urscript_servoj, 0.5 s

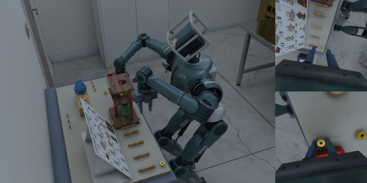R joints 90 75 -97 115 -93 83 -49, 389 -341 34, 0 0 -100, 100 1 0, 31. L joints 132 49 -100 99 -60 108 -37, 401 240 314, 0 1 -100, -100 -2 0, 36. Torso joints 307. Base. Camera 717 1250 1252, -21 -76 -61, -95 30 -5
servoj([1.5670, 1.3011, -1.6985, 2.0145, -1.6236, 1.4526, -0.8599]) # right
rq_move(183) # right
servoj([2.2997, 0.8636, -1.7386, 1.7359, -1.0448, 1.8814, -0.6428]) # left
rq_move(172) # left
set_torso([0.307])
set_base([0.000, 0.000, 0.0000])

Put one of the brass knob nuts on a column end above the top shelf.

servoj([1.5844, 1.3044, -1.6828, 2.0197, -1.6081, 1.4804, -0.8595]) # right
rq_move(207) # right
set_base([0.000, 0.000, 0.0001])
